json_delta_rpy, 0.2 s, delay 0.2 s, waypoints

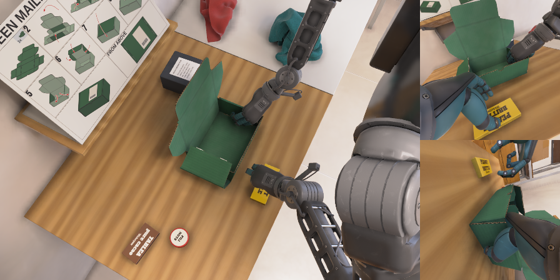R 398 -80 20, 61 2 -79, -2 100 1, 4, tips 16 38 123, 19 56 124, 5 57 123, -12 57 121. L 227 93 61, 3 -26 -96, -100 -1 -3, 50, tips 15 -14 124, 23 -80 126, 6 -78 125, -10 -41 61. Base. Camera 161 483 1138, 23 -36 -91, -88 -47 -4

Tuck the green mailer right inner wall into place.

{"right": {"position": {"x": -1.0, "y": -1.3, "z": -6.1}, "rotation": {"roll": 0.1, "pitch": -1.6, "yaw": 0.0}, "grip": 0.00, "thumb": {"thumb_x": 3.0, "thumb_y": 27.1, "thumb_z": -12.9}, "index": {"index_x": 0.3, "index_y": -14.6, "index_z": -6.7}, "middle": {"middle_x": 0.1, "middle_y": -5.3, "middle_z": -3.0}, "ring": {"ring_x": 0.7, "ring_y": -3.7, "ring_z": -1.7}}, "left": {"position": {"x": 7.7, "y": -4.0, "z": 41.6}, "rotation": {"roll": 0.1, "pitch": 0.0, "yaw": 0.0}, "grip": 0.73, "thumb": {"thumb_x": 0.0, "thumb_y": 11.0, "thumb_z": 0.0}, "index": {"index_x": 0.1, "index_y": -11.0, "index_z": 0.1}, "middle": {"middle_x": 0.0, "middle_y": -12.4, "middle_z": 0.0}, "ring": {"ring_x": 0.0, "ring_y": 0.5, "ring_z": 5.1}}, "base": {"forward": -0.1, "left": -0.4, "turn_left": 0.0}}
